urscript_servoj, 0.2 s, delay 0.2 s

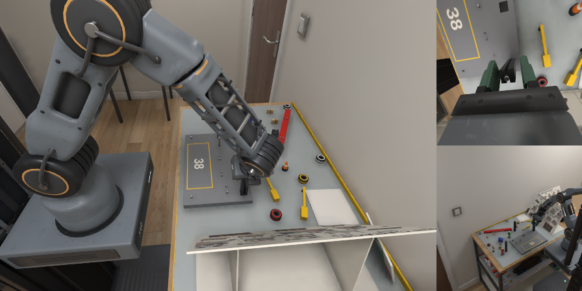R joints 4 28 116 43 47 -126, 467 69 124, 0 50 -87, 100 0 0, 40. Torso joints 572. Base. Camera 347 -345 609, 7 74 -67, 100 -9 1
servoj([0.0631, 0.4854, 2.0174, 0.7456, 0.8289, -2.2028])
rq_move(147)
set_torso([0.572])
set_base([0.000, 0.000, 0.0000])

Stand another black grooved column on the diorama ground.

servoj([0.1010, 0.4001, 1.9884, 0.6493, 0.9214, -2.1171])
